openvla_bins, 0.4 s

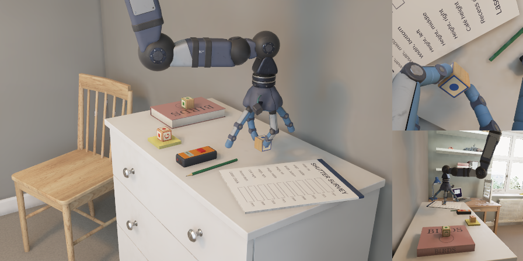R 175 21 1225, 1 92 38, -49 -33 81, 30, tips 0 -22 147, 103 0 138, 0 24 147, -103 0 138. Base. Camera 556, 0 -93 -38

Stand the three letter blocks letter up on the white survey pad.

160 143 92 130 184 143 26 128 128 128 128 128 128 128 128 128 128 128 128 128 128 128
